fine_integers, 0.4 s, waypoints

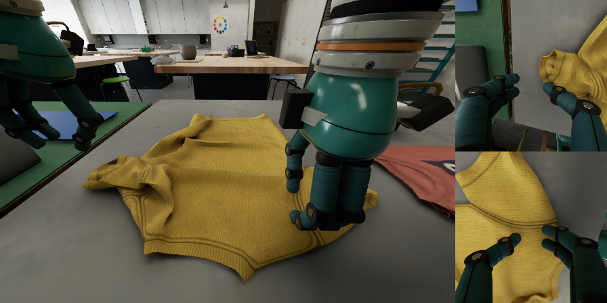R 320 -94 35, 0 0 -100, -100 1 0, 30, tips 0 -24 146, 12 24 147, -12 23 146. L 388 245 85, 3 24 -97, -3 -97 -24, 35, tips 0 26 145, 12 -25 147, -12 -25 147. Base. Head 0 35. Camera 192 0 198, 82 0 -57, 0 -100 0
32017,-9421,3538,22085,-22301,-26,3020,0,-2384,14587,1151,2358,14655,-1151,2335,14621,38754,24541,8508,-29021,506,-374,3455,0,2629,14529,1151,-2523,14656,-1151,-2548,14665,0,0,0,7,6106

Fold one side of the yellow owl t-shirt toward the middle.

32016,-9437,2605,22088,-22301,-29,3040,0,-2380,14593,1151,2370,14645,-1152,2332,14621,36830,24660,9588,-30012,-5382,191,3400,0,2692,14595,1151,-2488,14648,-1152,-2516,14657,6,-12,0,15,6110
